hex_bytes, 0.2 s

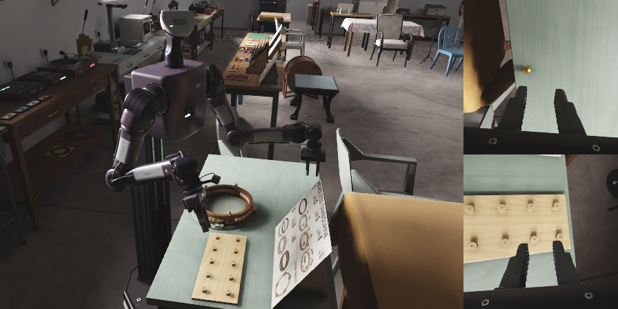R -58 777 1004, 34 88 -34, -14 -30 -94, 28. L 411 861 1539, 7 100 -2, -96 7 27, 32. Base. Camera 973, 2 45 89, 100 -3 0

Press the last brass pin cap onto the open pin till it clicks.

800800800800800800BF37E16EC9797477FC864B57800800800
